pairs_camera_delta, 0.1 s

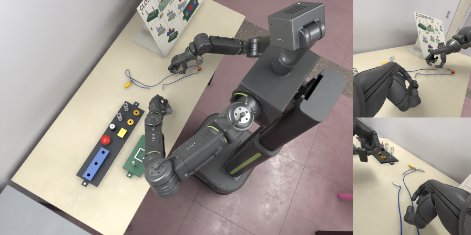R 2 -211 1424, -9 66 74, -99 -10 -3, 6, tips 15 25 90, 15 53 92, 6 36 62, -8 34 55, -18 33 50. L -47 -69 1322, 55 -14 83, 61 74 -28, 7, tips 15 -25 91, 15 -50 93, 5 -38 52, -9 -36 47, -18 -35 43. Base. Camera 1292, 8 -35 -94

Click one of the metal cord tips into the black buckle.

R: position x=-44 y=+20 z=-7 rotation rx=+12.0 ry=+0.2 rz=-0.8 grip=+1 thumb thumb_x=+0 thumb_y=+0 thumb_z=+1 index index_x=+0 index_y=+0 index_z=+0 middle middle_x=+0 middle_y=+1 middle_z=-1 ring ring_x=+0 ring_y=+0 ring_z=+0 little little_x=+0 little_y=+0 little_z=+0 | L: position x=+0 y=+0 z=+0 rotation rx=+0.1 ry=+0.2 rz=-0.4 grip=-7 thumb thumb_x=+2 thumb_y=-16 thumb_z=-8 index index_x=+3 index_y=+15 index_z=-9 middle middle_x=+0 middle_y=+0 middle_z=+0 ring ring_x=+0 ring_y=+0 ring_z=+0 little little_x=+0 little_y=+0 little_z=+0 | base forward=+0 left=+0 turn_left=+0.0
